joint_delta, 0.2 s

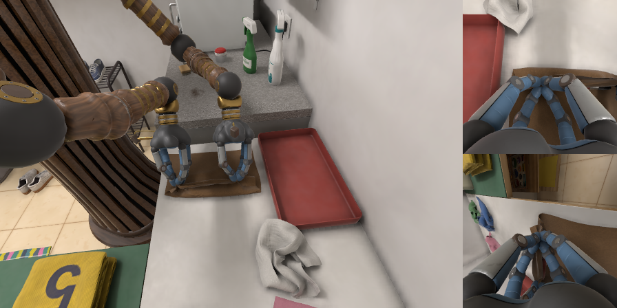R joints 19 71 -124 111 51 -107 35, 504 -132 863, 26 -58 -77, 41 79 -45, 0, tips 0 -6 180, 10 2 182, -5 11 179, -12 0 173. L joints 43 34 -84 95 49 -61 112, 684 -54 862, 27 -58 -77, -41 -79 45, 2, tips 0 14 178, 10 1 178, -4 -8 178, -13 2 172. Torso joints 450. Base. Camera 834 -444 1419, -26 62 -74, 94 33 -5

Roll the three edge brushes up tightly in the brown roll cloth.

R491507495498510506507500t500527481i457499469m505463472r523501484 L504500499499508501490498t500477484i465500474m504534473r519498488 T499 B500500500
